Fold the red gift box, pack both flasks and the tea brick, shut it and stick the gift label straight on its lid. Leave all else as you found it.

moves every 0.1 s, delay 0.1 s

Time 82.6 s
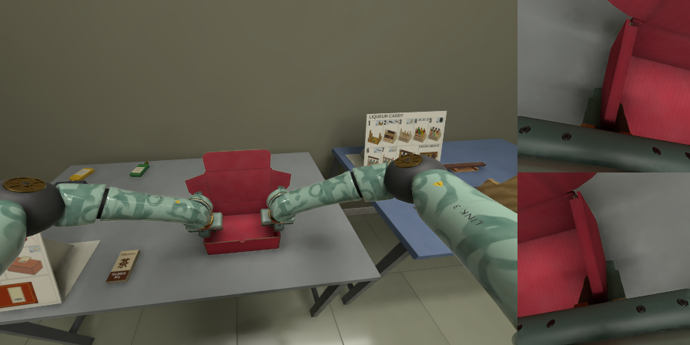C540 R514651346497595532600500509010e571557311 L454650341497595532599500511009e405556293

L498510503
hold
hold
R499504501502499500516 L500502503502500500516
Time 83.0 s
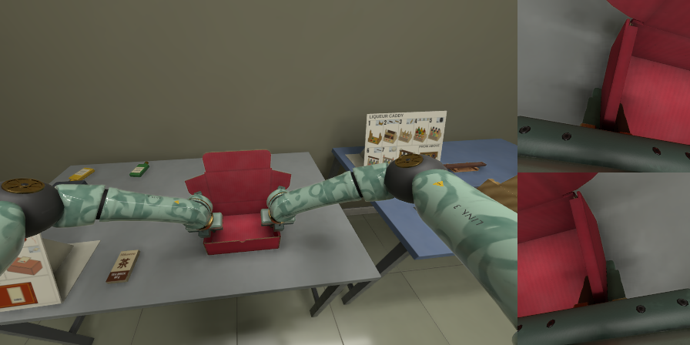C540 R514651346497595532600500509010e571557311 L454650341497595532599500511009e405556293

R498493500501498500500 L501492503501500500500
R499475496495498500500 L501475499495500500500
R501458491488499499500 L501458492488500499500
R502451488485500498500 L501451488484500498500
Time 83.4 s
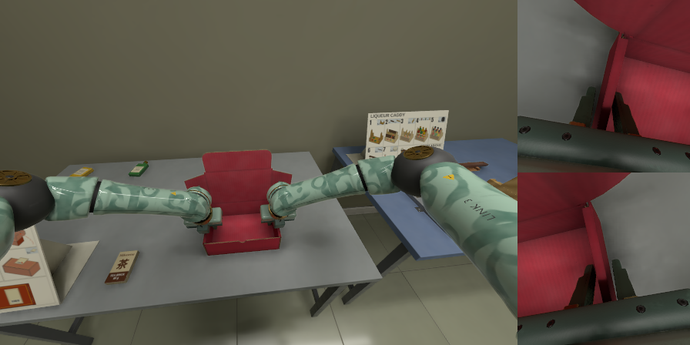C540 R514646344497596528599500511026e573552309 L454644340497596529599500511025e404552292

R502451487484500498500e503467500 L500451488484500498500
R504452486488499499500e508465497 L492455491489500499500
R509451483493499499500e514466494 L481458492493500500500
R515447474495500499500 L466459489496500500500
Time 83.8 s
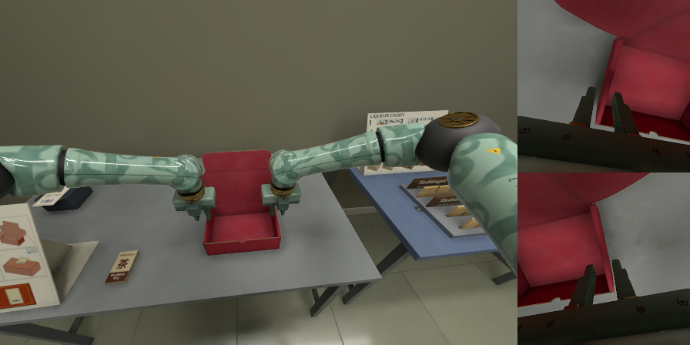C540 R515622338499600508599500511026e576537309 L452621335499600508599500511025e401539290

R519445466496500499500 L454459485497500499500
R520451465496500499500 L447463483496500499500
R518460469495500499500 L444467482496500500500
R511477481 L449472484496501500500
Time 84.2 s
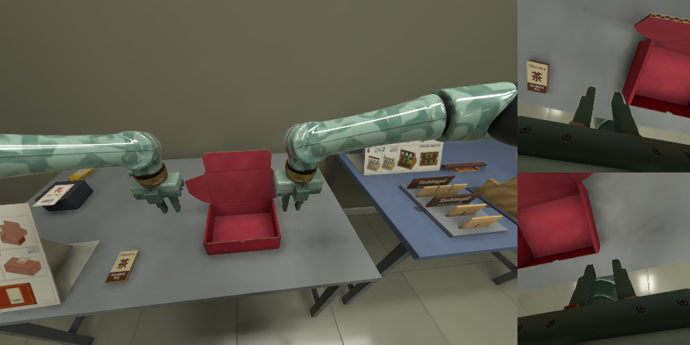C540 R523599325499600503599501511026e587522303 L431605330500600504599500511025e386530279

R504492493 L459477487496501500500
L476487492
hold
hold
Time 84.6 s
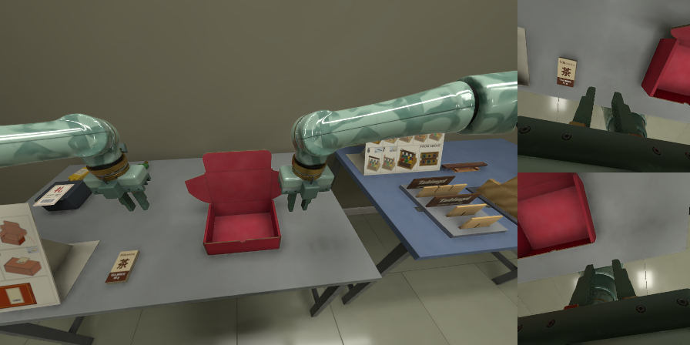C540 R525595322500600501599500511026e591518300 L417597325500600500599500510025e376527267

L501499500
hold
hold
R501500499 L500500499
R501500498 L500500498
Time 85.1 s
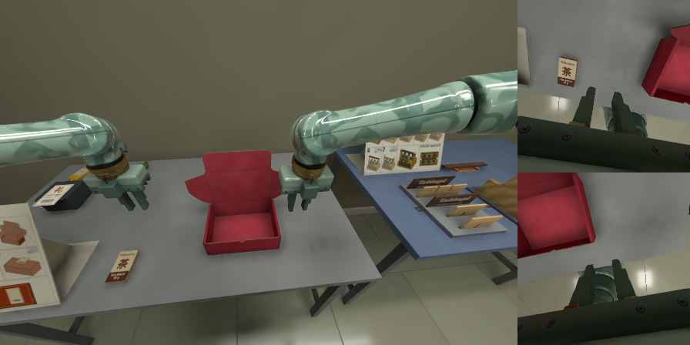C540 R525596322500600500599500511026e590518300 L417597325500600500599500510025e376527267

hold
hold
hold
B500501500
B499503498
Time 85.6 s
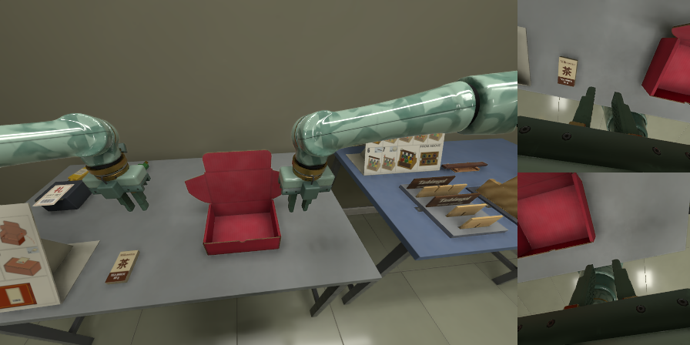C540 R525596321500600500599500511026e590518300 L417597325500600500599500510025e376527266

B498506496
B497509494
B497513492
B496516490
